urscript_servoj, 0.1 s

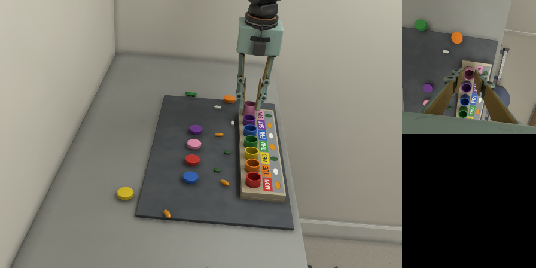R joints 20 38 111 0 31 37, 706 -239 78, 0 0 -100, -83 -55 0, 35. Torso joints 145. Base. Camera 103 904 766, 47 -70 -54, -80 -59 7
servoj([0.3404, 0.6663, 1.9318, 0.0011, 0.5469, 0.6458])
rq_move(204)
set_torso([0.145])
set_base([0.000, 0.000, 0.0000])

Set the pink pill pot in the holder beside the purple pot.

servoj([0.3417, 0.6705, 1.9316, 0.0016, 0.5425, 0.6443])
rq_move(215)
set_base([0.000, 0.000, -0.0003])
